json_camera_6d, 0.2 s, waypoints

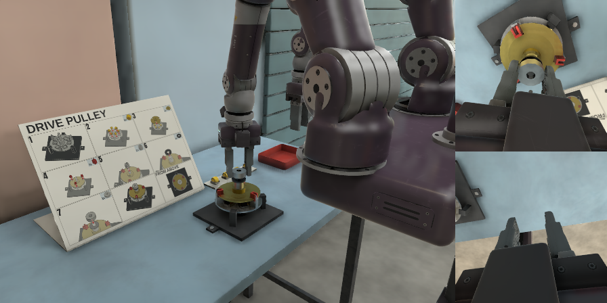R 209 -80 1052, 0 93 37, 68 -27 68, 40. L 28 48 914, 1 93 36, -98 7 -17, 37. Base. Camera 1344, 0 -93 -36
{"right": {"position": [0.209, -0.080, 1.052], "rotation": [-0.736, -0.250, 0.630, 0.677, -0.269, 0.685], "gripper": 0.040}, "left": {"position": [0.028, 0.048, 0.914], "rotation": [0.185, 0.354, -0.917, -0.983, 0.072, -0.171], "gripper": 0.037}, "base": [0.000, 0.000, 0.000]}

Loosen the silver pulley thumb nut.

{"right": {"position": [0.209, -0.080, 1.051], "rotation": [-0.736, -0.250, 0.630, 0.677, -0.270, 0.684], "gripper": 0.040}, "left": {"position": [0.028, 0.045, 0.911], "rotation": [0.177, 0.354, -0.919, -0.984, 0.069, -0.163], "gripper": 0.052}, "base": [0.000, 0.000, 0.000]}
